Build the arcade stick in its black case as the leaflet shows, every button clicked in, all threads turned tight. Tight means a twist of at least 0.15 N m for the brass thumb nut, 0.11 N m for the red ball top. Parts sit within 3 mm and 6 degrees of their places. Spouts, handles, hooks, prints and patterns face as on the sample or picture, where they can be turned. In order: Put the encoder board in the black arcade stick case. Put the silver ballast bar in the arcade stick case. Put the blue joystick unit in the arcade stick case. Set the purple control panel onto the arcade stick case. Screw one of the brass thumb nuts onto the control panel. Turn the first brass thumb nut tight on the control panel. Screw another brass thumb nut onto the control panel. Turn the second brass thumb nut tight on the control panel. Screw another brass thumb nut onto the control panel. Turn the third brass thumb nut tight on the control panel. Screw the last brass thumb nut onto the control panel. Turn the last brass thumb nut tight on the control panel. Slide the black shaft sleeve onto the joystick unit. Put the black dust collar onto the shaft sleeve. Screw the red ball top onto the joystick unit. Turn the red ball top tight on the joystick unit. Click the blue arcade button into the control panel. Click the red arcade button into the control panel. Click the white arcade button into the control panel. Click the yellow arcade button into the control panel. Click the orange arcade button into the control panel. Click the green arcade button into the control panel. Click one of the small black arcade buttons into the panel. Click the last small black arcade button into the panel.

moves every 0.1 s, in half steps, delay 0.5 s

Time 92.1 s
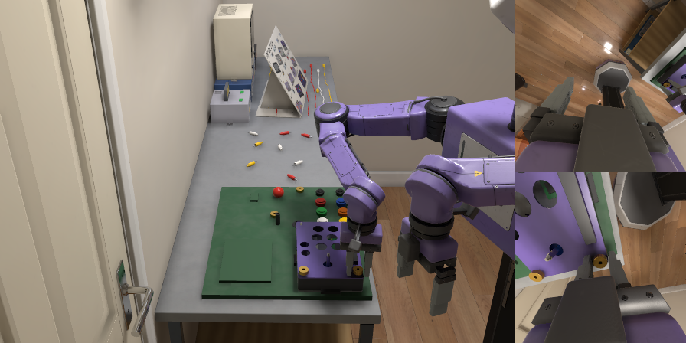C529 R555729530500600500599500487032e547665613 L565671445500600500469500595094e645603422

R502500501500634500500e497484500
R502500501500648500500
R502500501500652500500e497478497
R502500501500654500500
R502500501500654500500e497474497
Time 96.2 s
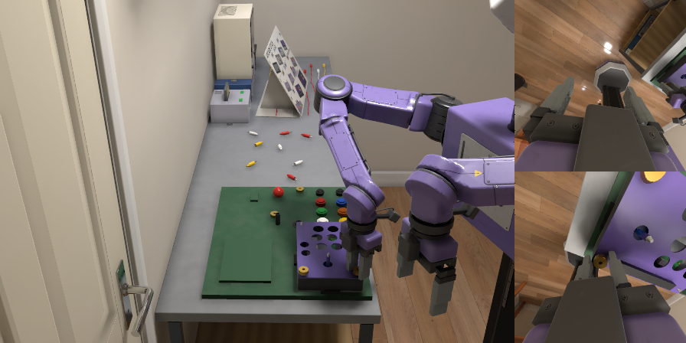C529 R555729530500600500422500562032e545647609 L565671445500600500469500595094e645603422

R500500500500346500500
R500500500500346500500e502530507
R500500500500346500500
R500500500500346500500e503532505
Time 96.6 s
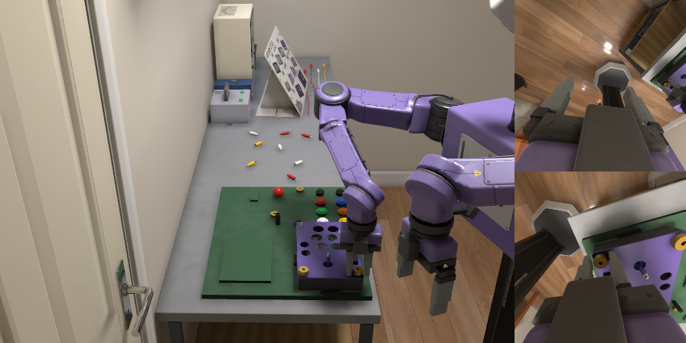C529 R555729530500600500400500492032e545652610 L565671445500600500469500595094e645603422

R500500500500346500500
R500500500500346500500e503530508
R500500500500346500500
R500500500500346500500e503526508
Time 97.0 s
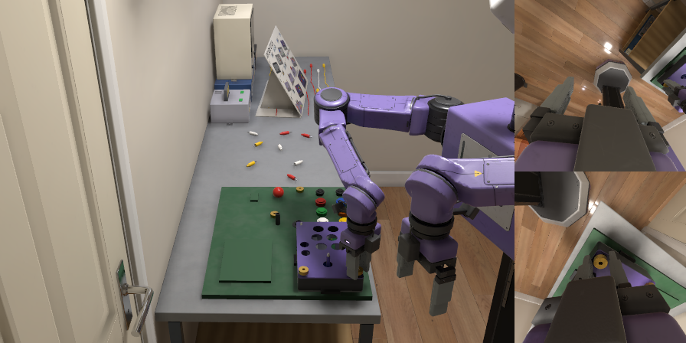C529 R555729530500600500440500420032e545656611 L565671445500600500469500595094e645603422

R500500500500346500500
R500500500498346499500e506530505
R500500500500346500500
R500500500500346500500e506530505
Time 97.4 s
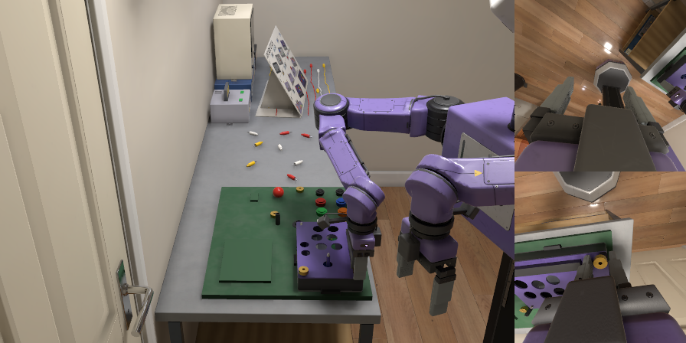C529 R555729530500600500532500405032e546661612 L565671445500600500469500595094e645603422

R500500500500354500500
R500500500500392500500
hold
hold
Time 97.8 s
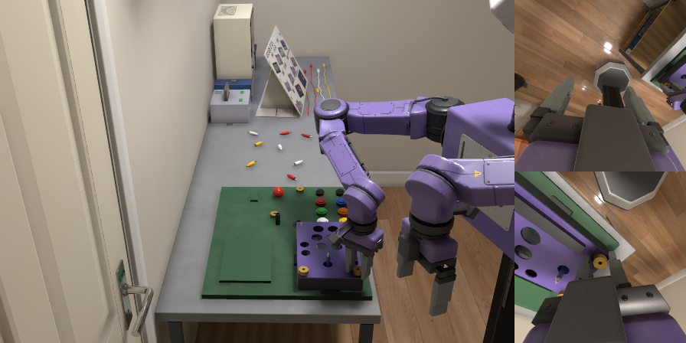C529 R555729530500600500588500452032e546665613 L565671445500600500469500595094e645603422

hold
hold
hold
R502500501500550500468e500498500
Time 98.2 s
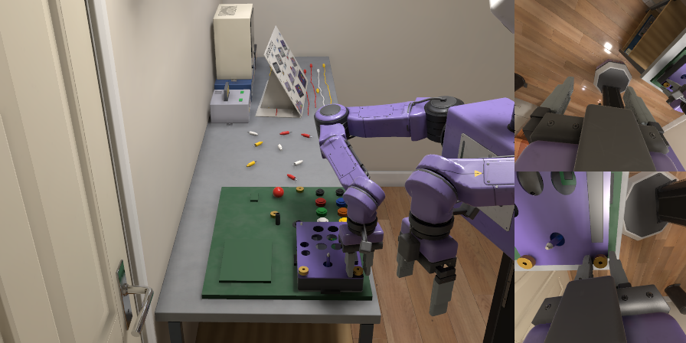C529 R555729530500600500597500526032e547667613 L565671445500600500469500595094e645603422

R502500501500600500500
R500500500500638500500e496482499
R500500500500652500500
R500500500500658500500e495478496
